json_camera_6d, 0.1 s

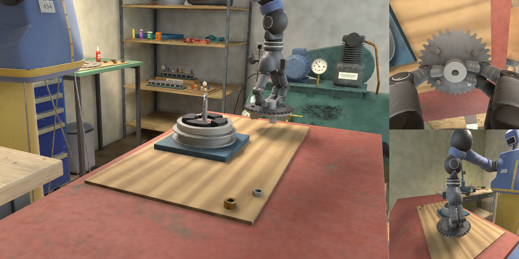R 245 -82 1245, -2 96 29, 66 -20 72, 38, tips 0 -30 160, 15 30 160, -15 30 160. Camera 374, 3 -96 -29
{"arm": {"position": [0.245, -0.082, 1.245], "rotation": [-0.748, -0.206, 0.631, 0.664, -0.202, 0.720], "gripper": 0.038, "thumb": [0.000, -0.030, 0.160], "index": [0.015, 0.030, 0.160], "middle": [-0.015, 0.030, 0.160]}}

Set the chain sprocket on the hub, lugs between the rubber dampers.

{"arm": {"position": [0.226, -0.130, 1.216], "rotation": [-0.776, -0.198, 0.599, 0.631, -0.212, 0.747], "gripper": 0.023, "thumb": [0.000, -0.010, 0.149], "index": [0.015, 0.014, 0.153], "middle": [-0.015, 0.015, 0.153]}}
